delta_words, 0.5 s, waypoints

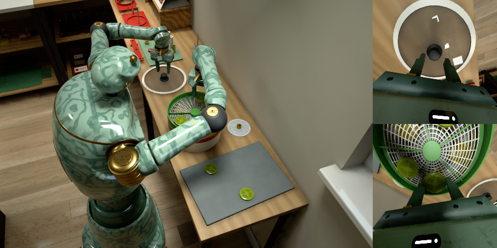R 66 926 987, -1 100 1, -96 -1 30, 54. L -121 1042 1308, 0 100 0, -96 0 29, 46. Base. Camera 1107, 0 75 67, 100 0 0

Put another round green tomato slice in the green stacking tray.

R left 7 down 1 away 10 ccw 1 close 1 L right 0 tipaway 0 B500500500
